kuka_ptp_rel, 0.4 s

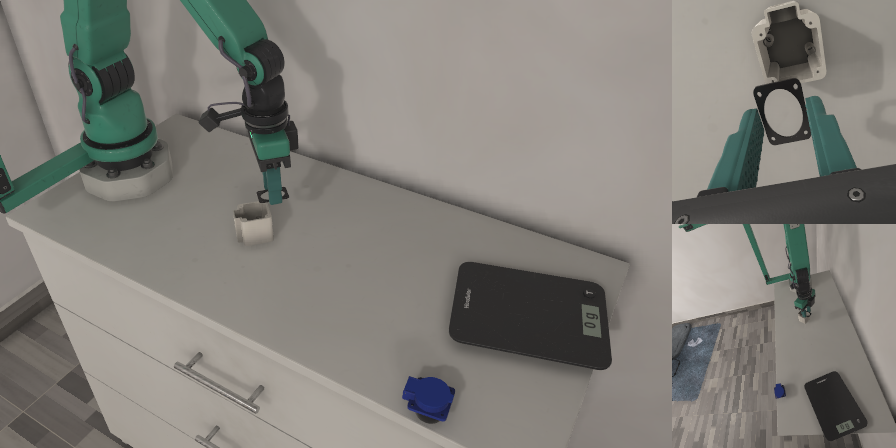R joints 0 13 123 44 -48, 361 -2 99, 0 0 -100, -74 68 0, 33. Camera 877 -633 679, -41 66 -63, 85 52 -1

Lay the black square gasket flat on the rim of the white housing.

PTP_REL {A1 2.00, A2 -1.13, A3 2.13, A4 -1.07, A5 -2.28}
GRIP(31.8)
